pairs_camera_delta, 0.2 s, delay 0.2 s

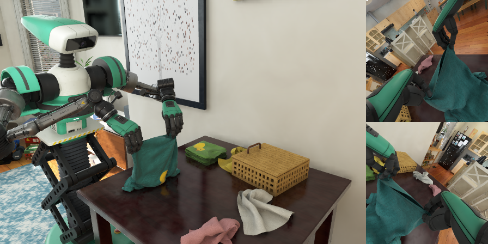R -174 92 1033, 16 89 42, 89 5 -44, 0, tips 16 43 122, 21 56 125, 4 54 124, -13 51 122, -27 53 109. L -56 48 1165, 6 98 18, -21 -17 96, 0, tips 4 -58 115, 19 -43 120, 3 -64 128, -13 -51 122, -27 -53 109. Camera 1352, -3 -95 -32

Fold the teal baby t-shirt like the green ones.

R: position x=+35 y=+49 z=-14 rotation rx=-0.5 ry=+0.2 rz=-0.7 grip=+1 thumb thumb_x=+0 thumb_y=+8 thumb_z=-3 index index_x=-1 index_y=-8 index_z=-3 middle middle_x=+0 middle_y=-1 middle_z=+0 ring ring_x=+0 ring_y=+1 ring_z=+0 little little_x=+0 little_y=+0 little_z=+0 | L: position x=+34 y=+50 z=-15 rotation rx=-0.2 ry=-0.8 rz=-0.2 thumb thumb_x=+15 thumb_y=-17 thumb_z=-10 index index_x=+1 index_y=+6 index_z=-3 middle middle_x=+2 middle_y=+19 middle_z=-9 ring ring_x=+0 ring_y=+0 ring_z=+0 little little_x=+0 little_y=+0 little_z=+0
